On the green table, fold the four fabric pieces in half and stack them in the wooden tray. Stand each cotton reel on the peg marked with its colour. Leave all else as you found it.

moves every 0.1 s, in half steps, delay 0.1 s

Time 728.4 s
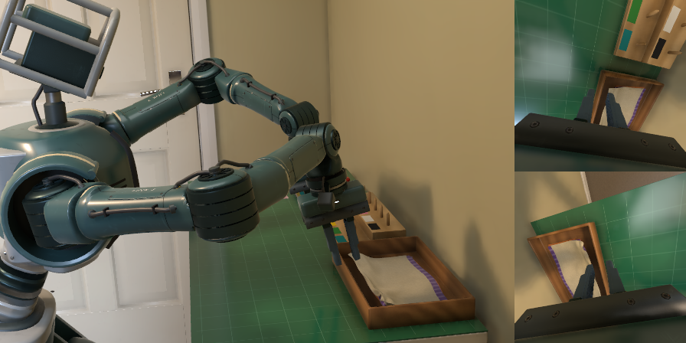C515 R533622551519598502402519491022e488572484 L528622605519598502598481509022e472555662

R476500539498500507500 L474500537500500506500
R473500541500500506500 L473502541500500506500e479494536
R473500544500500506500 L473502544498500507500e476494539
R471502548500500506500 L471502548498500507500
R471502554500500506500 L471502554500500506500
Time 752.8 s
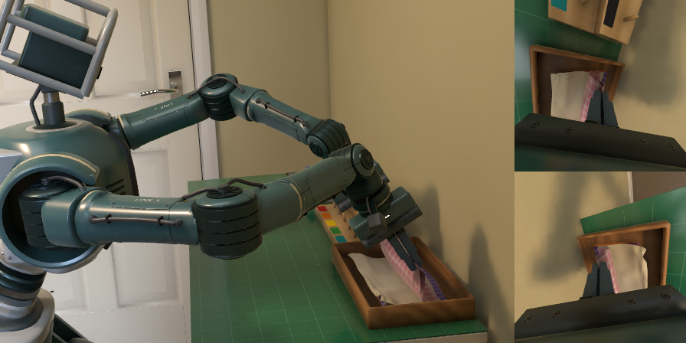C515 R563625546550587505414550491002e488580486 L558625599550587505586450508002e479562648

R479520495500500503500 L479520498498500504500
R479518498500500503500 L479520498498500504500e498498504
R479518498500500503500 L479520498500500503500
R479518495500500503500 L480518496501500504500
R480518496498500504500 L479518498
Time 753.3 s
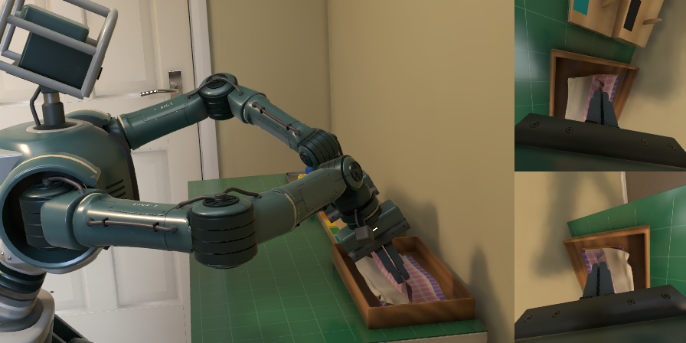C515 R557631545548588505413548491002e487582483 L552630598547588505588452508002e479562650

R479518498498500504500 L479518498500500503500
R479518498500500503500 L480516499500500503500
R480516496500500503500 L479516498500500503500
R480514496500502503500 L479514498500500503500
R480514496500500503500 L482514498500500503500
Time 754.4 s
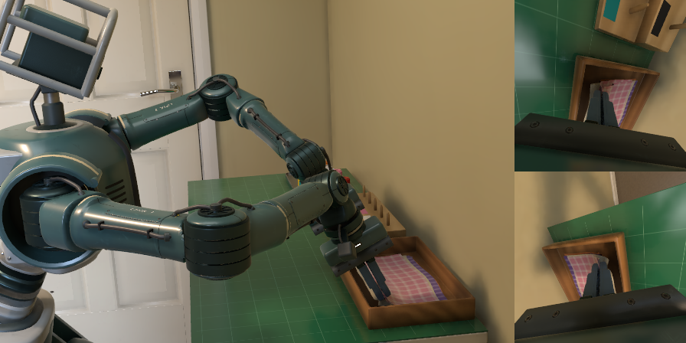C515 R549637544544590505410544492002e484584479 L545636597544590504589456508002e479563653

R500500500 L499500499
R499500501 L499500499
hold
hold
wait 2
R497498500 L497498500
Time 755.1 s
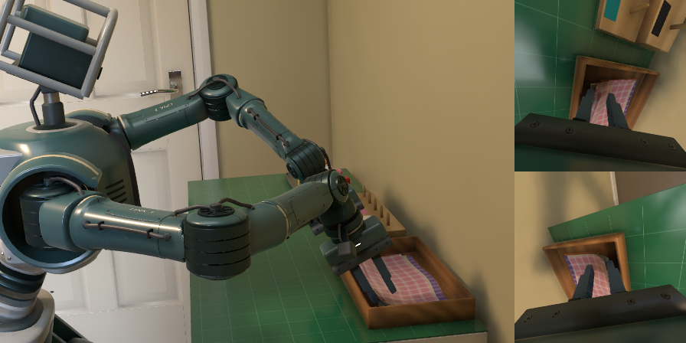C515 R549637544544590505410544492024e484584479 L544636597544590504589456508024e479563653

R494496500 L494494500
R493492498 L494490500500500503500
R493486498500500503500 L493486498
R492482500498500504500 L493482498500500503500
R492478500498500504500 L490480498500500503500e494484500
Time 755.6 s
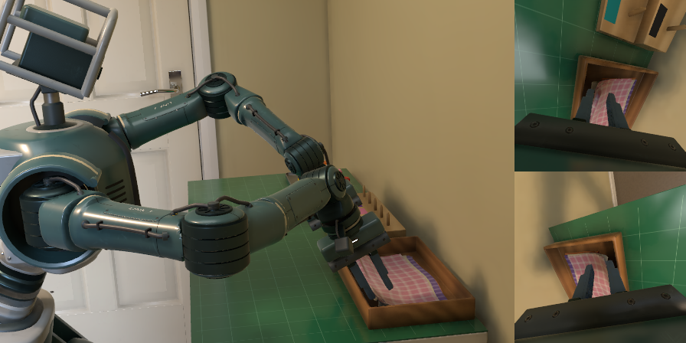C515 R548634544542591504410542492024e484583479 L543633597542591504590458508024e478561653

R490476498500500506500 L490478498498500504500e494482500
R490474498 L489474500500500506500
R490470501498500504500 L487470501500500506500
R490466501500500506500 L486466499498500507500
R489466502500500506500 L487466501500500508500
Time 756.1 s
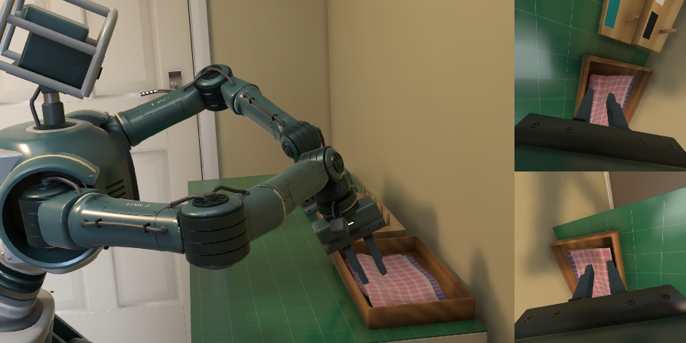C515 R545626544538592504408538491024e484579479 L539626597538593504592462509024e476557654

R489470502498500507500 L490470501500500506500
R487476501498500507500 L494474503498500504500
R486482497498500507500e496486496 L497482506500502503500
R483488494500500506500e495486494 L498488510503504500500
R479492492500500506500 L498490515504508499500
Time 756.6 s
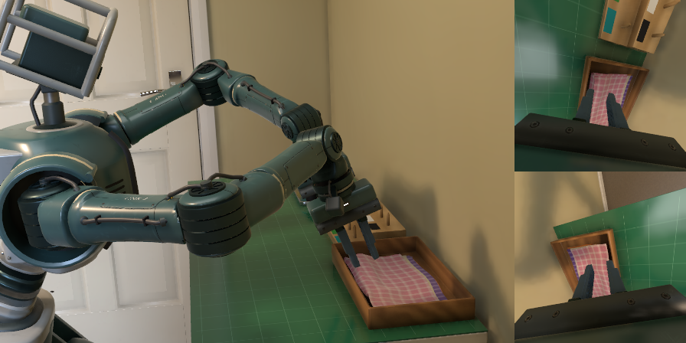C515 R541620544532595503406533491024e484575479 L537619598534594504594465507024e475555656

R476492489500500506500 L498490521506512497500
R477490486500500506500 L499488525506514497500
R474492486498500507500 L499490528509518498500
R474494483498500507500 L499492534510520496500
R471494480500500506500 L497492538510522496500e483492529
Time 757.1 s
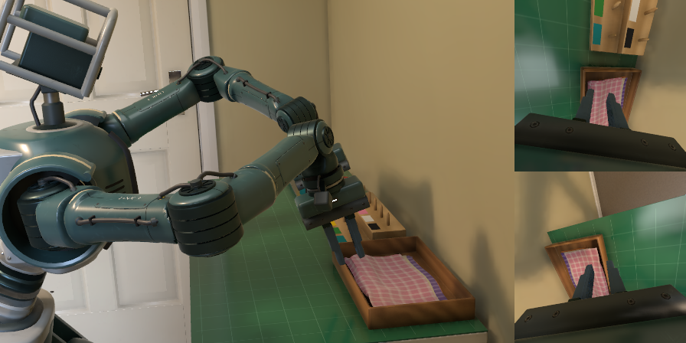C515 R534618540527596503404527491024e481575475 L537617605538592505592463490024e472553662

R470494479500500506500 L497492538510526496500e480490529
R470494482500500506500 L497492538513526496500
R471496480498500507500 L497496541513526496500
R471496480498500507500 L498496542513526496500
R472498482500500506500 L498496542513526496500
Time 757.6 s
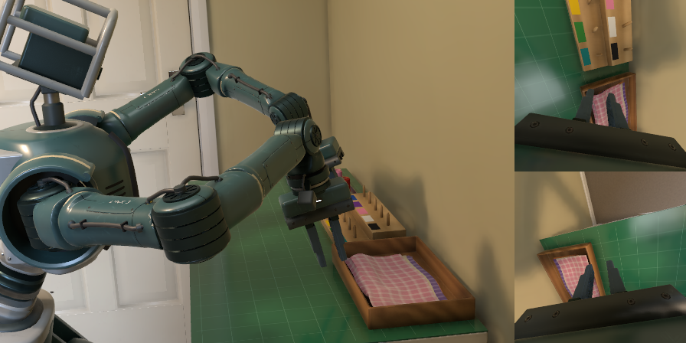C515 R525616535522598502403522491024e476575470 L537615617543590505585462464024e466552671

R472498482500500506500 L497496538513526496500
R474498483500500506500 L498496537510524496500
R477500486500500506500 L498498537510522496500
R478500488498500507500 L498500537513522496500
R479500486498500507500 L499500534513520496500e482498519
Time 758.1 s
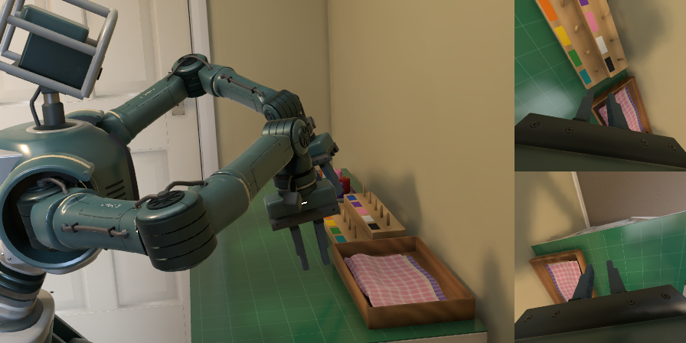C515 R518616531516599502402516491024e473575466 L536614627547588505572464441024e461554680

R481500488498500504500 L499500534511520498500e482498519
R479500489498500504500 L500500533511520498500
R479500489500500506500 L500500535513520496500
R481500488500500506500 L501500534514522498500
R482500489500500506500 L501500534514522498500
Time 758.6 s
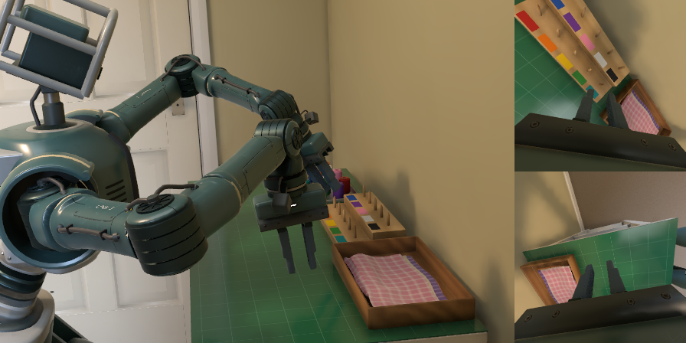C515 R513616527512599501401512491024e470575463 L536614637551586506558471424024e456554686

R482502489500500506500 L504502537513520496500
R482502489500500506500 L503502536513520496500
R482500489500500506500 L503502536514520498500
R482500492498500504500 L503502536514520498500
R483500491498500504500 L503502536516520496500
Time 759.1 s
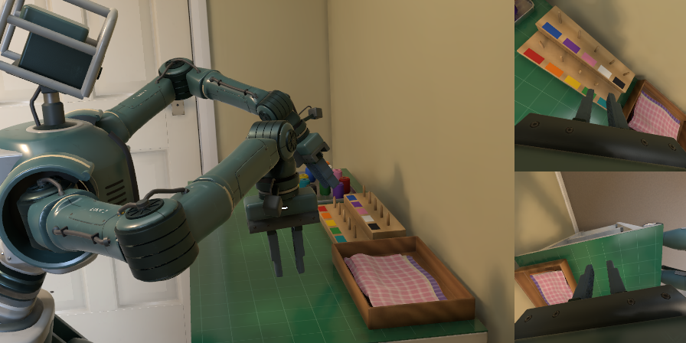C515 R508616525507600501401507491024e467576461 L538614647555583506540480411024e451557691

R483500491500500506500 L504502537516522496500e481502515
R483500491500500506500 L506502536514522498500
R483500491498500507500 L504504537516520496500
R485500492 L504504537514520495500
R486500494498500504500 L504506537516522496500
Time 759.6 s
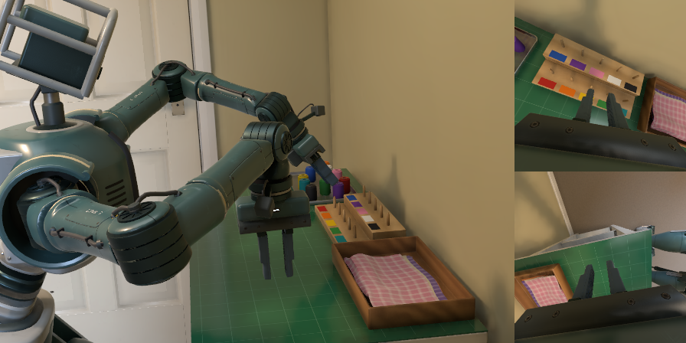C515 R503616522502600500400502491024e465576459 L539615657559580507521493402024e446559696

R488500492500500506500 L504506534514520498500
R493500495 L503502521509512498500
hold
L500500500
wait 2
B500503500
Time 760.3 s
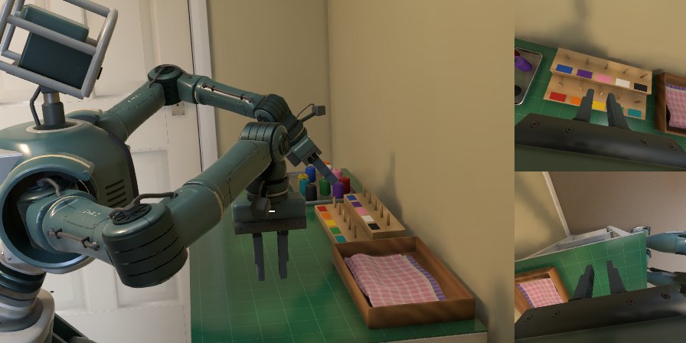C515 R501616521500600500400500491024e464576458 L540616661561579506511500401024e443560698

B500508500
B500514500
B501519500
B501523500
R500500500 B501527500
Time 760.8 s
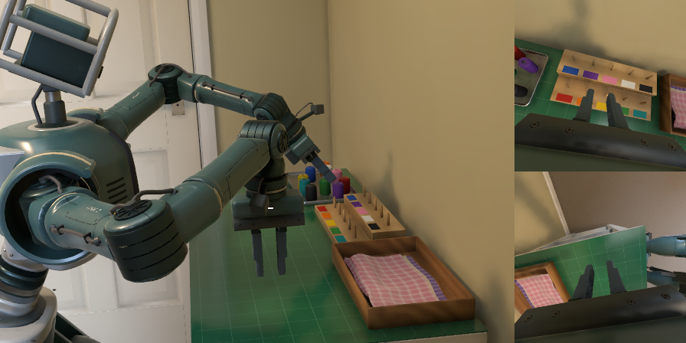C515 R501616528500600500400500491024e464576466 L539616668561579507511500401024e443560706

B501531500
B501533500
B501535500
B501535500
B501535500
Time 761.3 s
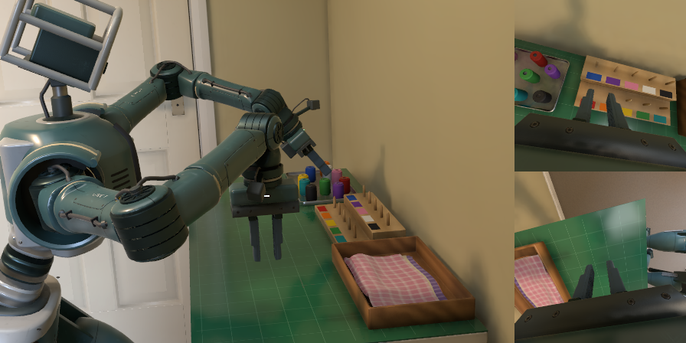C515 R499616546500600500400500491024e462576485 L538616686561579507511500401024e441560725

B501534500
B501532500
B501529500
B500525499
B500521499
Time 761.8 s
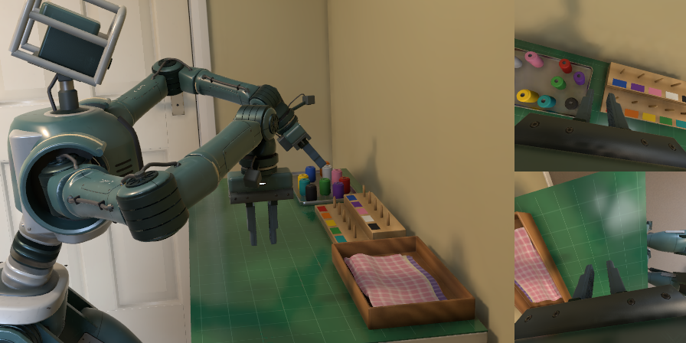C515 R498616562500600500400500491024e461576499 L536616703561579506511500401024e440560739

B500516500
B501511501
B501506500
hold
hold
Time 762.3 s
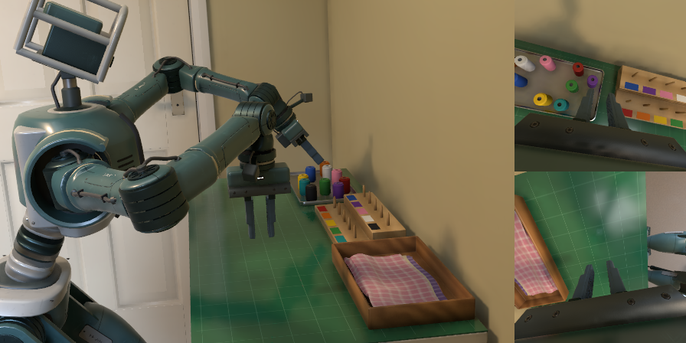C515 R498616570500600500400500491024e460576507 L536616710561579506511500401024e440560747

hold
hold
L500502500500500500516
L497508503
L494516505
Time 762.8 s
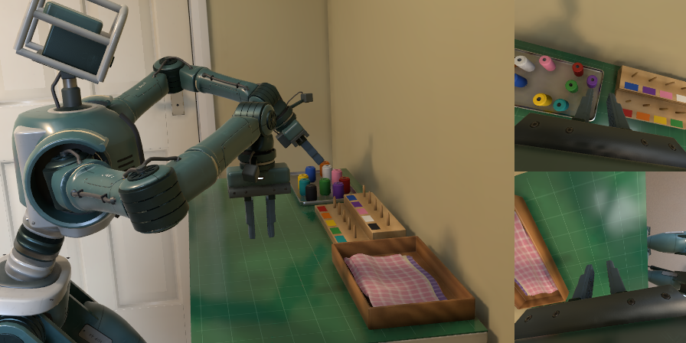C515 R497616570500600500400500491024e460576507 L536617710561579506511500401035e440561747

L493520510
L493524510e495522510
L491526508e492526512
L491526511e493520510
L491524511e491514508
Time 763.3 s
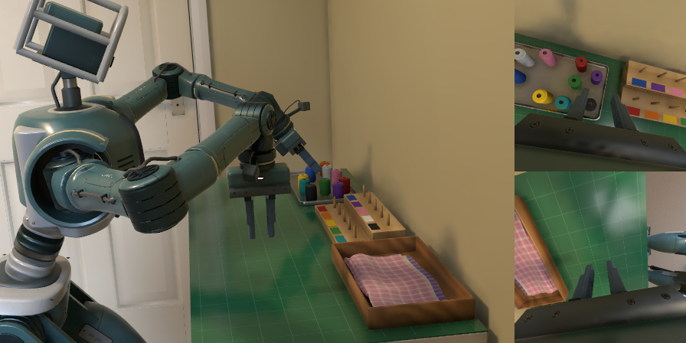C515 R497616570500600500400500491024e460576507 L534623713561579506511500401040e438566750

L491524508
L493522507
L493518507
L496510504
L500504503
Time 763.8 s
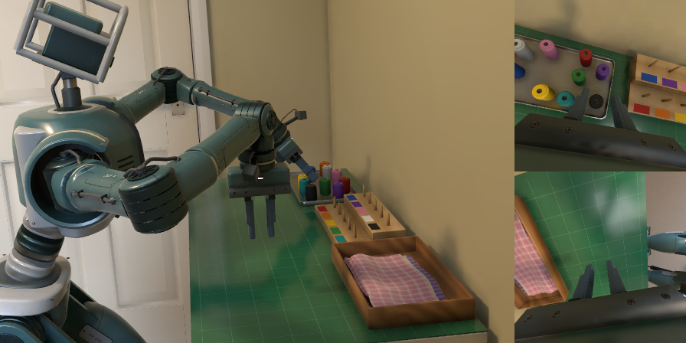C515 R497616570500600500400500491024e460576507 L532628715561579506511500401040e436568751

hold
L500500500
hold
L500506500
L500512503
L500516503
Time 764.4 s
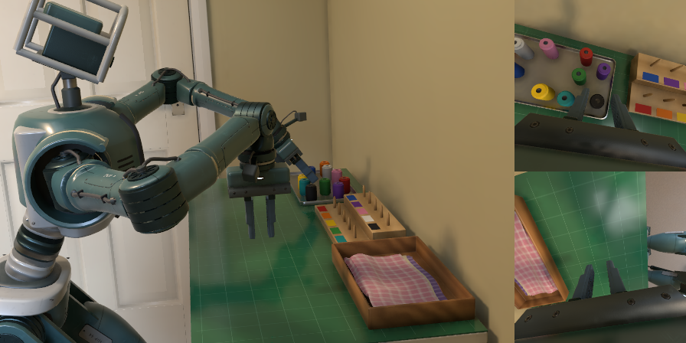C515 R497616570500600500400500491024e460576507 L532630715561579506511500401040e436569751

L500518503
L499520501
L499520501
L500520500
L500522500
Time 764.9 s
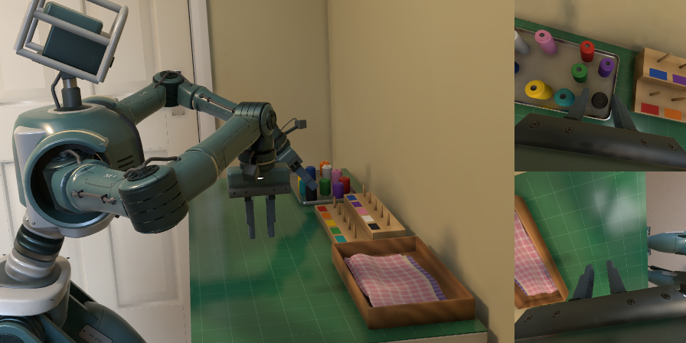C515 R497616570500600500400500491024e460576507 L532635716561579506511500401040e437571751

L500524500
L500522500
L499514499
L499506499
hold
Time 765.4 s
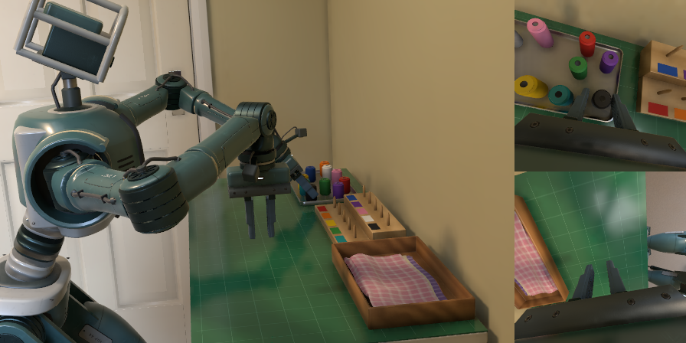C515 R497616570500600500400500491024e460576507 L532640716561579506511500401040e438573751

hold
L500500500500500500496
hold
L500500500500500500496
hold
L500498500500500500496
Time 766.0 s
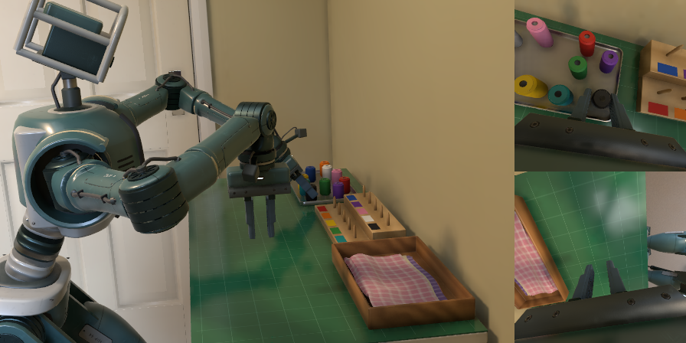C515 R497616570500600500400500491024e460576507 L532640716561579506511500401033e438573751

hold
L500500500500500500496
hold
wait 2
L501482501
L501466501
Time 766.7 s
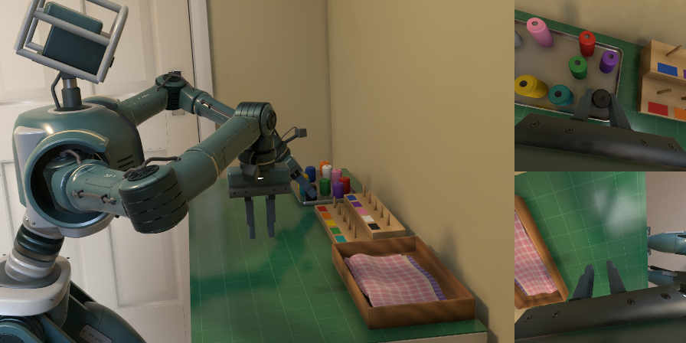C515 R497616570500600500400500491024e460576507 L532639716561579506511500401029e438572751

L500460500
L501460499
L505458493
L506458486e506476492
L511460479501500501506
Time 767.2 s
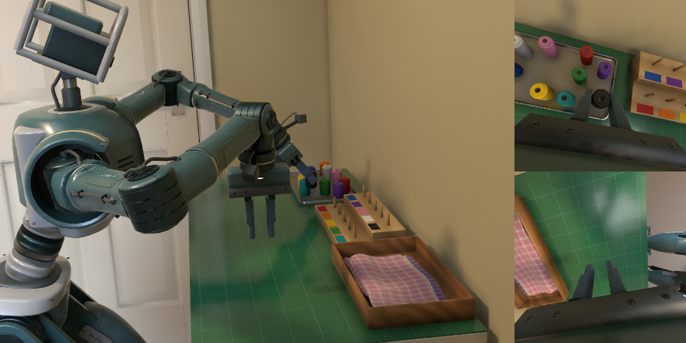C515 R497616570500600500400500491024e460576507 L532628715561579506511500401029e437568751

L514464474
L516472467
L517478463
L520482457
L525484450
